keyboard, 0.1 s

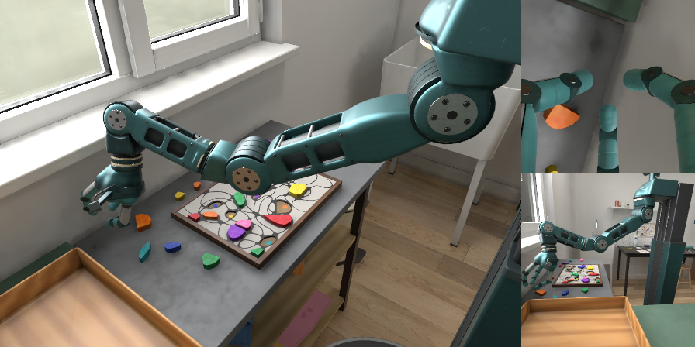R -349 568 649, -53 83 14, -54 -46 71, 33, tips 0 -25 152, 21 12 153, -22 13 153. Base. Camera 1447, 0 58 81, 100 1 0

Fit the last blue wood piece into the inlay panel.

> d13 f3 s5 k5 e7 l3 x1
